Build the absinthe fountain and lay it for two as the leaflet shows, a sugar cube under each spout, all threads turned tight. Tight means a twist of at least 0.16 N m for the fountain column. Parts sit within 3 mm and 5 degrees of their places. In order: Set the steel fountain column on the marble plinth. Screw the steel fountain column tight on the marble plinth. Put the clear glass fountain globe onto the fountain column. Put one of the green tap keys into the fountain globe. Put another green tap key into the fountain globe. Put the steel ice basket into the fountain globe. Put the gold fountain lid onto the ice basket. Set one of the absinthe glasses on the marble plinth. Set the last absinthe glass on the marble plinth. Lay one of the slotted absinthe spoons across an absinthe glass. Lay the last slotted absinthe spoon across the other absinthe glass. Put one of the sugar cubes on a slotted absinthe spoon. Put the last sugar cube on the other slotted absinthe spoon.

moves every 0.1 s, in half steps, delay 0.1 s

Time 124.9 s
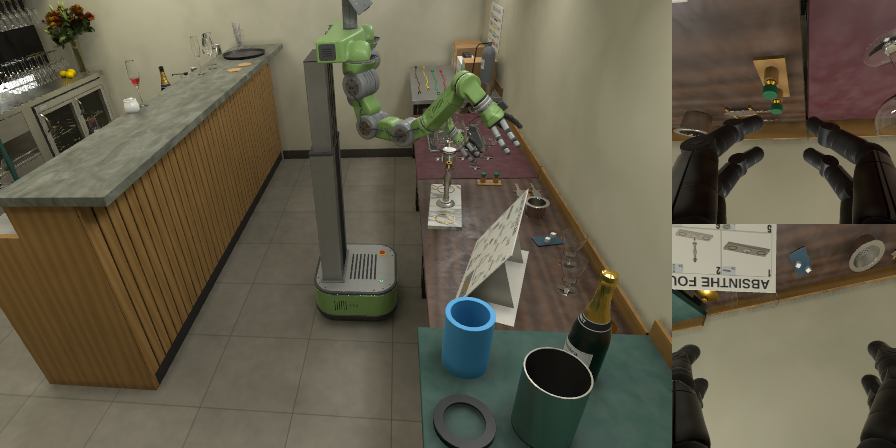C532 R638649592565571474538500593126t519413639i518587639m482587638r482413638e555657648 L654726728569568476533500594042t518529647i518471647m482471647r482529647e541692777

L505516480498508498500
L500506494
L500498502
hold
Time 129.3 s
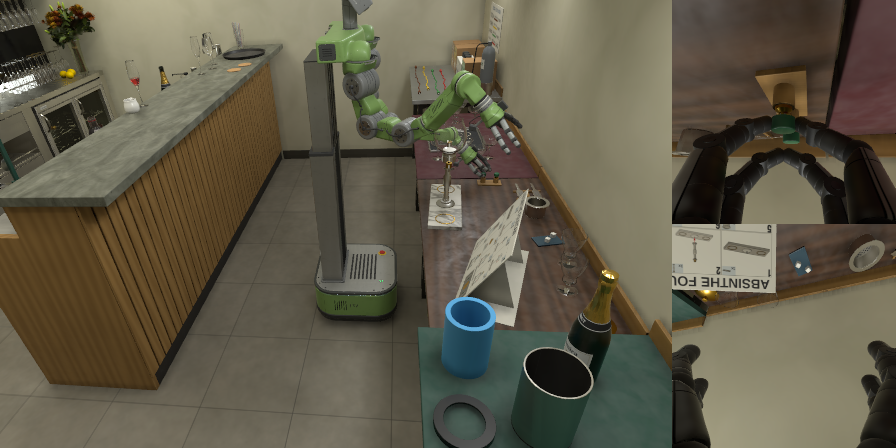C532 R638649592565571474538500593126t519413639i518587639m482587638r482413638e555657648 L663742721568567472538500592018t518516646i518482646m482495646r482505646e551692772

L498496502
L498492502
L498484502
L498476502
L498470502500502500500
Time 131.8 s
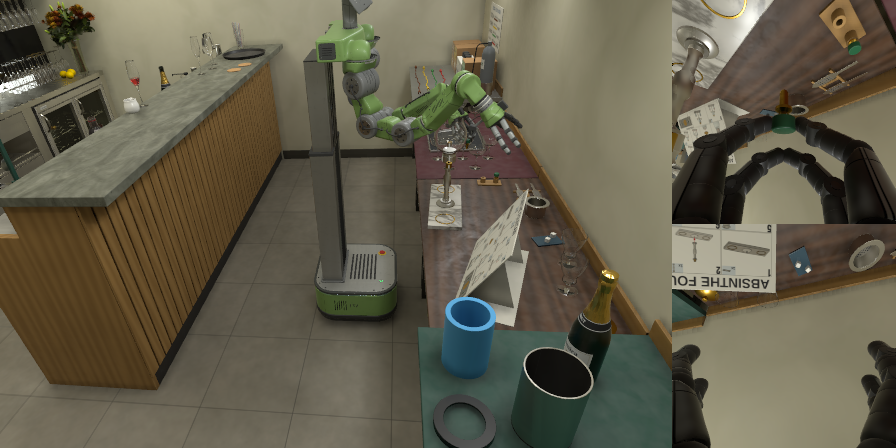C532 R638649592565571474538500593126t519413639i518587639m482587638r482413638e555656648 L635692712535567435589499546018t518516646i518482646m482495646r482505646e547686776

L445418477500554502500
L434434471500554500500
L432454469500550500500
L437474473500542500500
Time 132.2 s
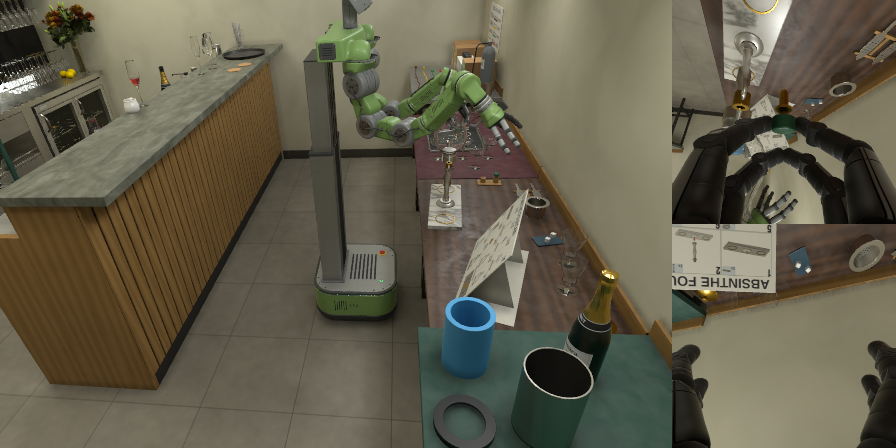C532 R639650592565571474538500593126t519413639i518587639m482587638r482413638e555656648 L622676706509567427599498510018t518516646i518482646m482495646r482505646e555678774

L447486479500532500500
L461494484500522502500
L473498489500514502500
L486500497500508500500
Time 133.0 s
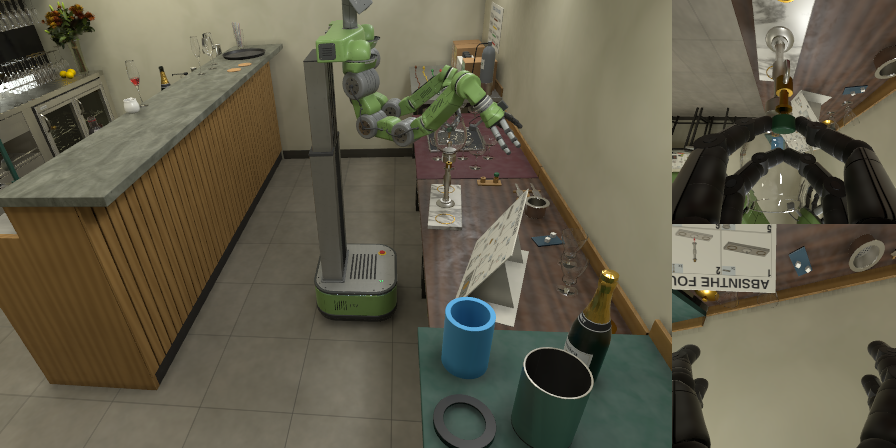C532 R638649592565571474538500593126t519413639i518587639m482587638r482413638e555656648 L611674700491568427599498486018t518516646i518482646m482495646r482505646e556674772

hold
L496500492
L495502482
L497500478
L497502480500500502500
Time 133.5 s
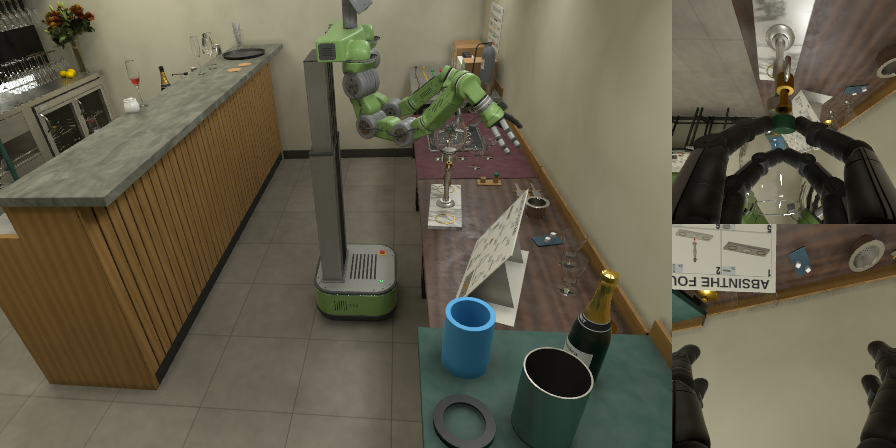C532 R638649593565571474538500593126t519413639i518587639m482587638r482413638e555656648 L610674698491568427599499486018t518516646i518482646m482495646r482505646e557674771

L495504488
L498506498
L498508504
L498508504
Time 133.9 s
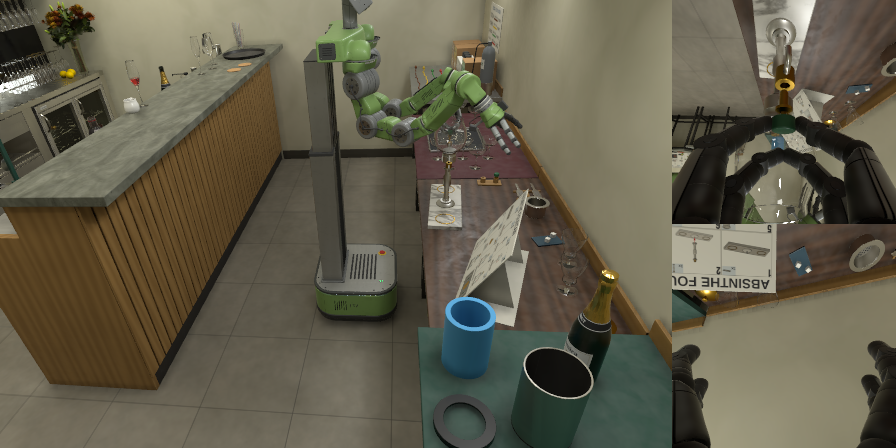C532 R638650592565571474538500593126t519413639i518587639m482587638r482413638e555656648 L610675695490568427599500486018t518516646i518482646m482495646r482505646e557674769

L498506502
L498506502
L498504502
L498504502
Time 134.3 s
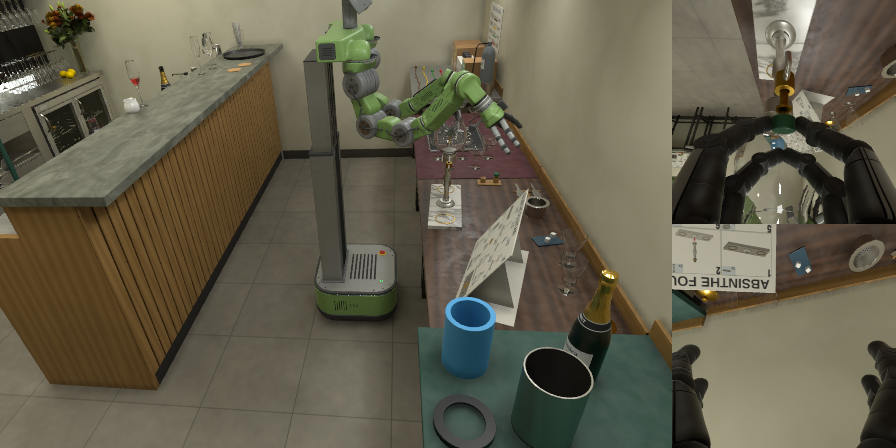C532 R638649593565571474538500593126t519413639i518587639m482587638r482413638e555656648 L610677695490568427599500486018t518516646i518482646m482495646r482505646e557675770

hold
hold
hold
L498500504
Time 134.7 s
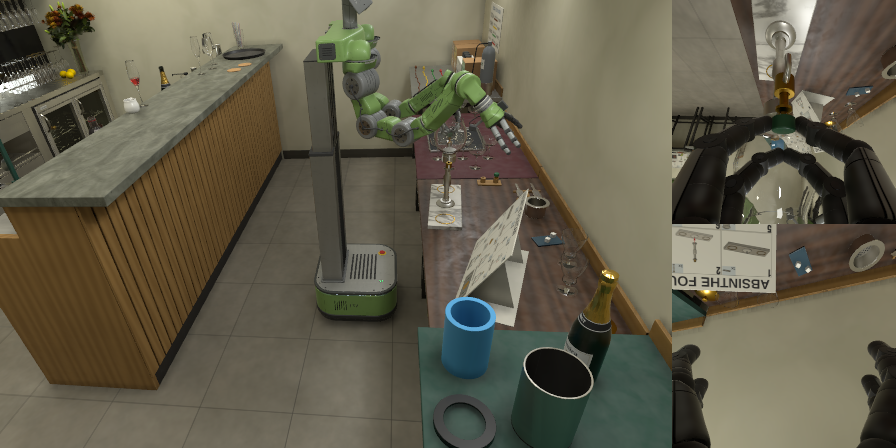C532 R638649592565571474538500593126t519413639i518587639m482587638r482413638e555656648 L610678695490568427599500486018t518516646i518482646m482495646r482505646e557675770

L498504504
L498508502
L498508502
L498510502
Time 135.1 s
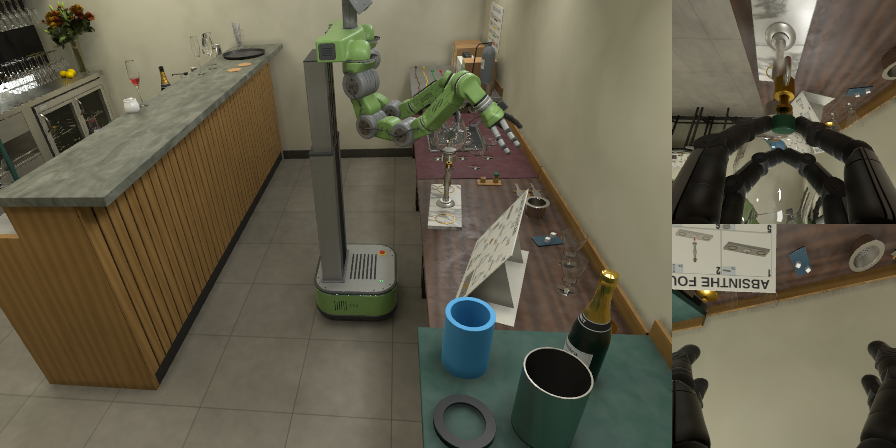C532 R638649592565571474538500593126t519413639i518587639m482587638r482413638e555656648 L610679695490568427599499486018t518516646i518482646m482495646r482505646e556676770

L498510504
L498510502
L498506502
L498502502
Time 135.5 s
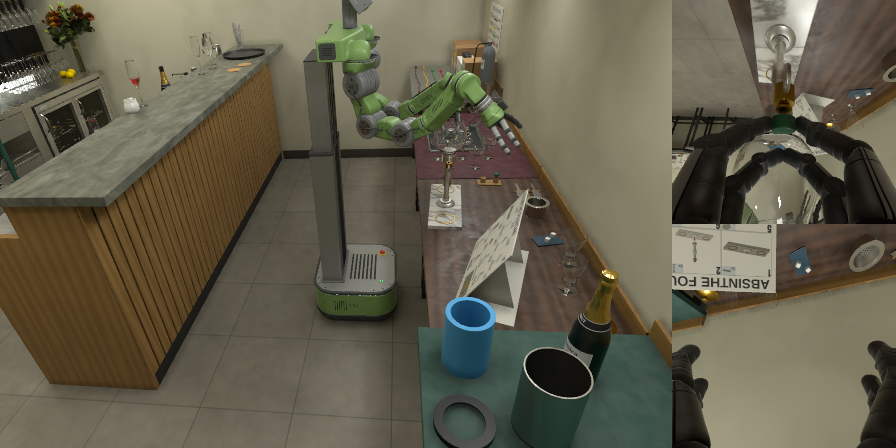C532 R638649592565571474538500593126t519413639i518587639m482587638r482413638e555656648 L610681695490568427599499486018t518516646i518482646m482495646r482505646e556677770

hold
Lt500494498i500509497m500507497r500493497
Lt500501500i500501500m500501500r500499500
Li500499500m500499500r500501500
Lt500501500i500498500m500499500r500501500
Lt500501500i500498500m500498500r500502500
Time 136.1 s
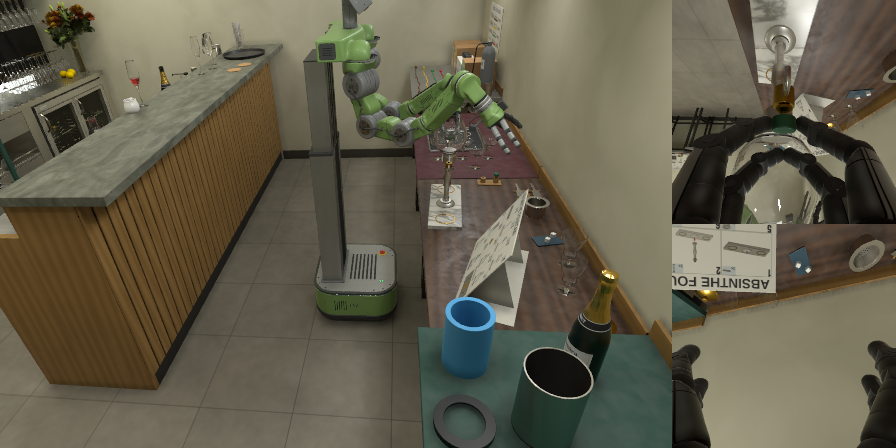C532 R638649592565571474538500593126t519413639i518587639m482587638r482413638e555656648 L610682695490568427599500486021t518518647i518481646m482493646r482507646e556677770

Lt500503500i500498500m500497500r500503500
Lt500508500i500492500m500487500r500513500
Lt500512500i500488500m500480500r500520500
Lt500508500i500491500
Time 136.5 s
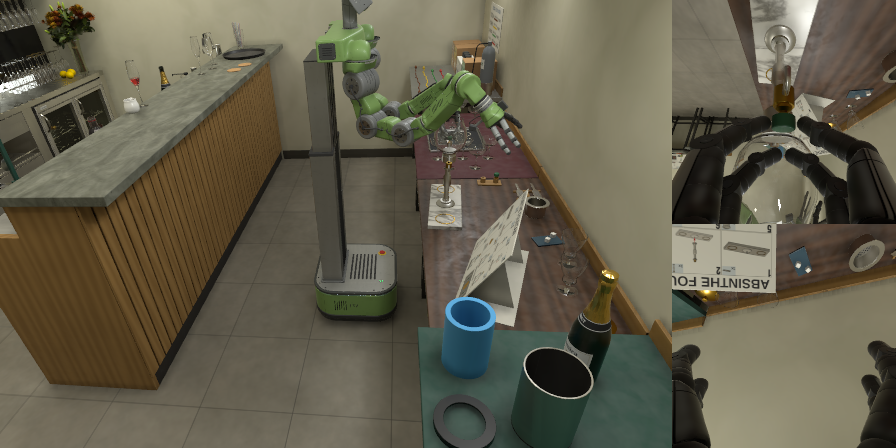C532 R638649592565571474538500593126t519413639i518587639m482587638r482413638e555656648 L610682695490568427599500486028t518522647i518478647m482489646r482511646e556677770

Lt500503500i500496500
Li500501500
hold
hold
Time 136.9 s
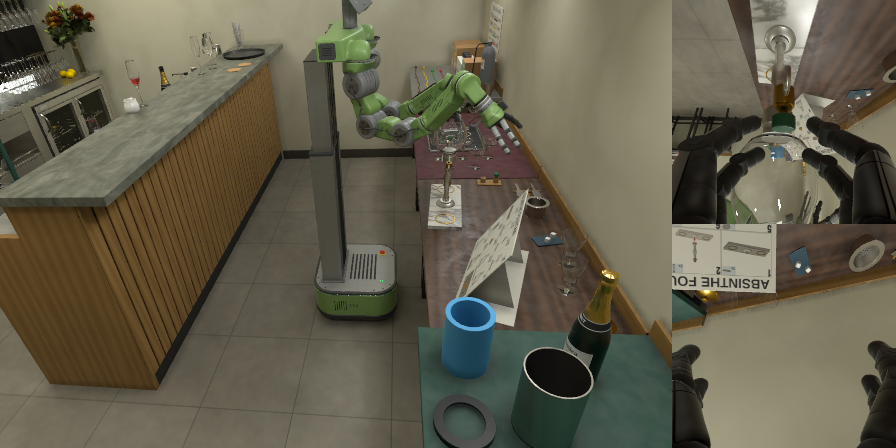C532 R638649592565571474538500593126t519413639i518587639m482587638r482413638e555656648 L610682695490568427599500486043t518529647i518470647m482472646r482528646e556677770

hold
Rt500508504i500494504m500496503r500506504 L501488528500498500500
R498496504t500513508i500488507m500490507r500511507 L507476554500494500500
R498496506t500512507i500488507m500489507r500512507 L510474578498488500500
Rt500509504i500488505m500488506r500512505 L513476591498482500500
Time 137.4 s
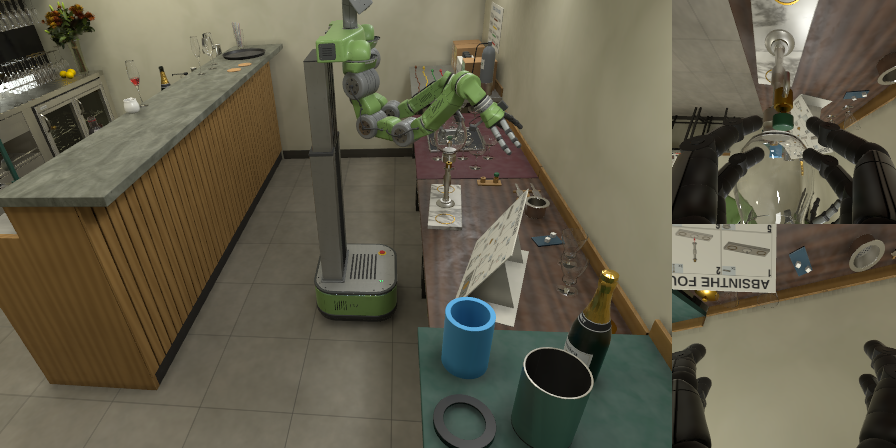C532 R638649592565571474538500593126t519420643i518582642m482584641r482417641e555656648 L611680700492568427599500488042t518529647i518471647m482472646r482528646e555676772

Rt500507501i500489503m500487503r500511503 L515480599500478500500
Rt500505500i500490501m500489501r500510501 L517484603500474500500
Rt500504499i500488500m500489500r500512500 L519488603500472500500
Rt500504500i500489500m500488500r500512500 L519492603500470500500
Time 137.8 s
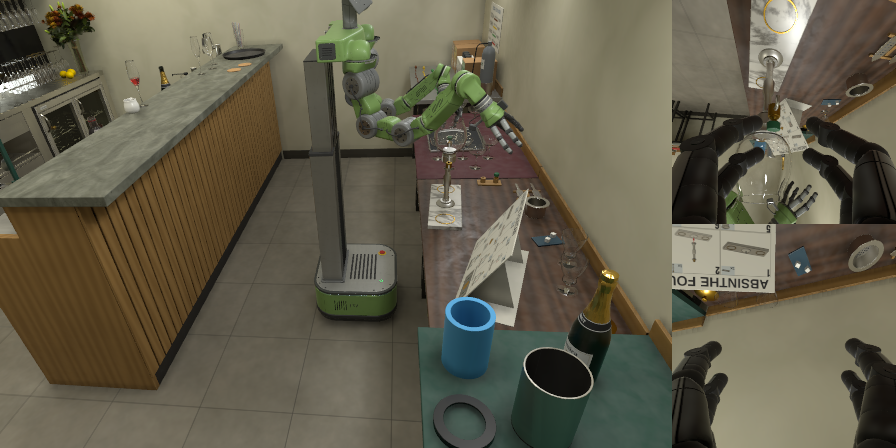C532 R638649593565571474538500593121t519431647i518568647m482568647r482432647e555656648 L615675721504567426600499505042t518529647i518471647m482472646r482528646e549676780

Rt500507500i500489500m500488500r500512500 L519494605500468500500
Rt500510500i500488500m500487500r500512500 L519496605500468500500
Rt500510500i500489500m500488500r500512500 L519496605500468500500
Rt500509500i500489500m500488500r500512500 L519498605502466500500
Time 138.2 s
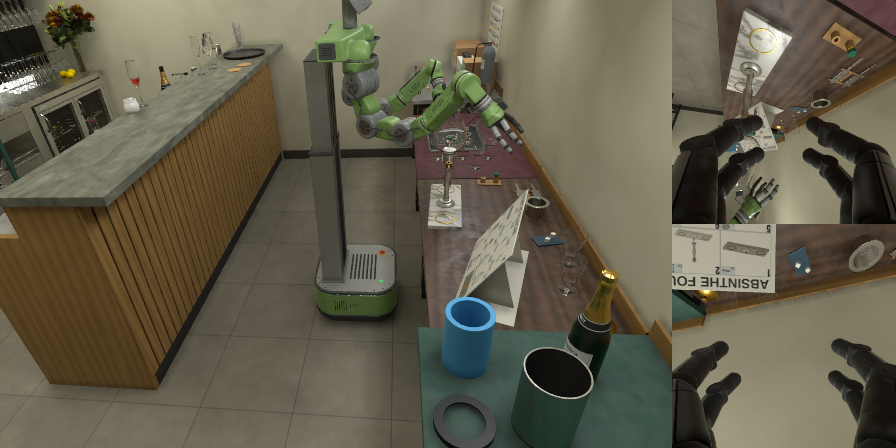C532 R638649593565571474538500593098t519439647i518554647m482553646r482447647e555656648 L620674743521566428596499527042t518529647i518471647m482472646r482528646e544677785

Rt500508500i500488500m500488500r500512500 L515500605502466500500
Rt500509500i500488500m500488500r500512500 L513500605500466502500
Rt500509500i500488500m500488500r500512500 L509498608500466502500
Rt500510500i500489500m500490500r500506500 L505498608502466500500
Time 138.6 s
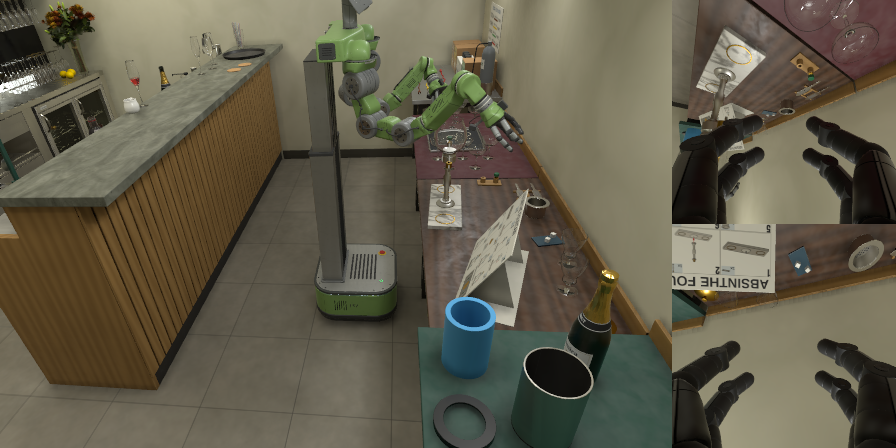C532 R638649593565571474538500593073t519450647i518540647m482539646r482461647e555656648 L624674765537567435587500550042t518529647i518471647m482472646r482528646e540677788

Rt500510500i500495500m500495500r500505500 L499500606502468500500
R496496506t500511500i500496500m500497500r500504500 L495500606502468502500
R487486527i500499500m500499500r500501500 L491500607502468502500
R480476549t500508499i500485497m500486497r500514497 L487500607502468502500
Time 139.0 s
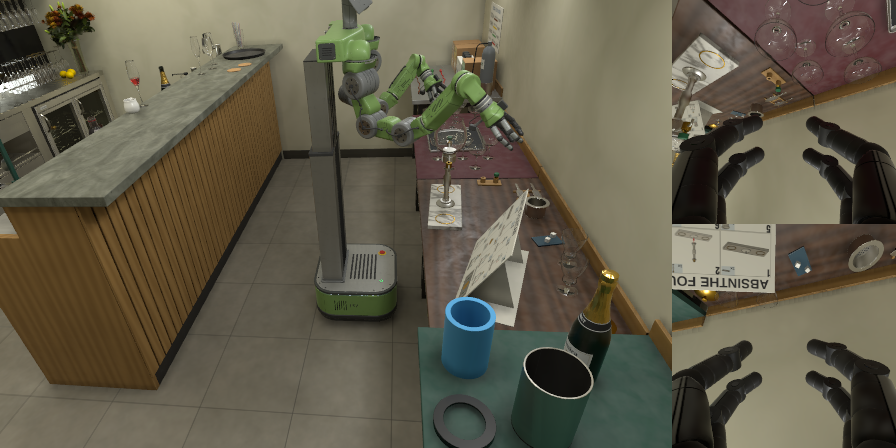C532 R638649593565571474538500593051t519463647i518531647m482531647r482469647e555656648 L624673788551567446572500569042t518529647i518471647m482472646r482528646e538676791

R476468573500502500500t500502500i500499500m500499500r500502500 L479500605502470502500
R477466591t500504499i500496499m500496499r500504499 L475500605502472502500
R481470601500502502500t500502500i500506501m500506501r500495501 L469502604502472502500
R487476607m500504501 L465502602502474504500
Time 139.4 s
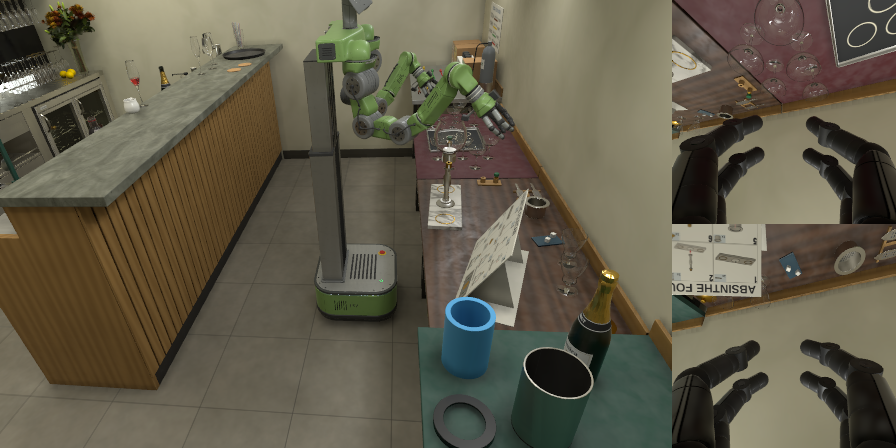C532 R634643607565570473539500592040t519469646i518525646m482525646r482475646e553657656 L621673810560568459556500583042t518529647i518471647m482472646r482528646e537675794

R493482608502502504500 L459502598504474504500
R497488608 L455502594504474504500
R503496608504502504500 L450506591502472504500
R509502610504504506500e511498554 L446508591502472504500
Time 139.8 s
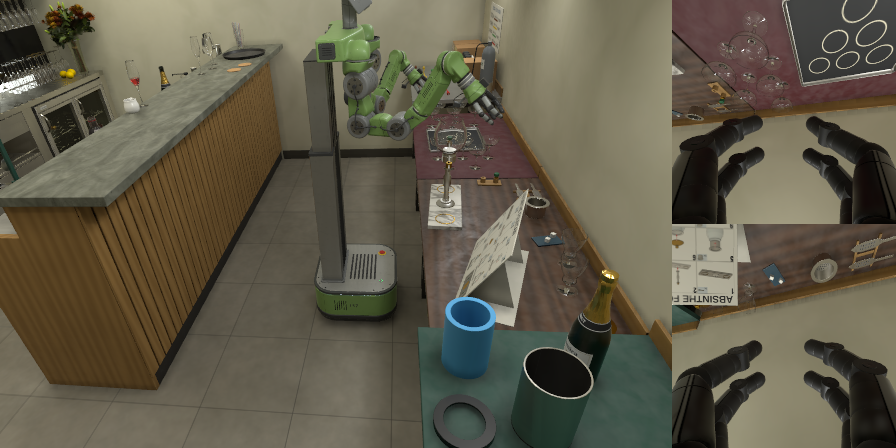C532 R632639630564571472540500591041t519471646i518528647m482529647r482471646e552657667 L613674832565570472539500592042t518529647i518471647m482472646r482528646e536674797

R515506607502504506500 L442512589502468504500
R519512607502502506500 L440512585500466502500
R523518603504502506500 L440514583500464502500
R525524601504502506500 L438516581502462502500
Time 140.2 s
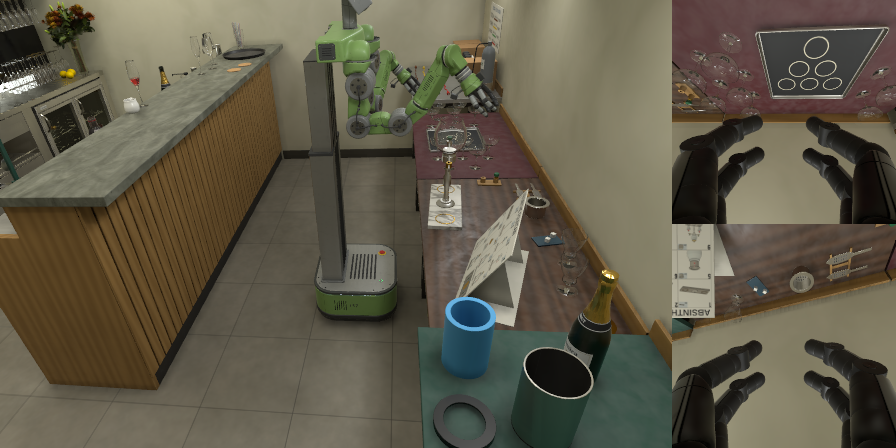C532 R635641653560574471543500590041t519471646i518529647m482529647r482471646e553657679 L601677851568572488517501599042t518529647i518471647m482472646r482528646e533674800

R527532597502502504500 L436518579502460502500
R531540593 L436520577500460500500
R534548588 L436522577500458500500
R534552584 L436522577502458500500
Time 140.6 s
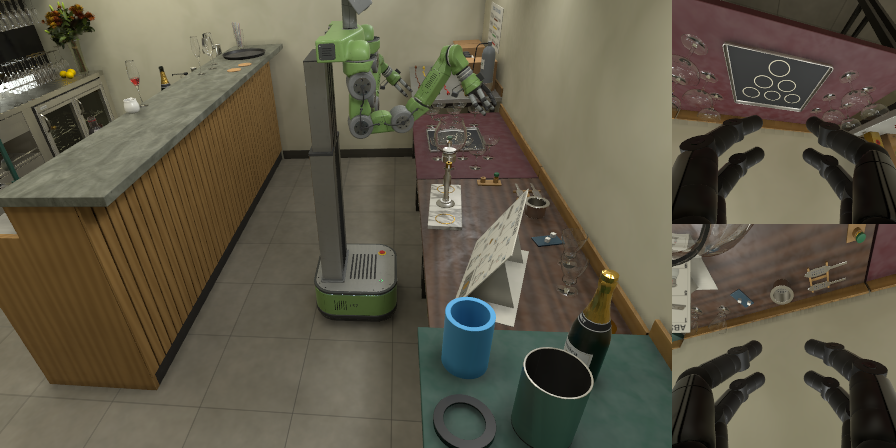C532 R642648674557577471545501589041t519471646i518529647m482529647r482471646e555658689 L588681870569572507489501599042t518529647i518471647m482472646r482528646e530677802

R534560578500498498500e508532534 L434524575502458500500e494510502
R536564574500498496500 L434524573502456500500
R538568570500496494500 L433524571502454500500
R539568568498496494500 L433524571502454500500
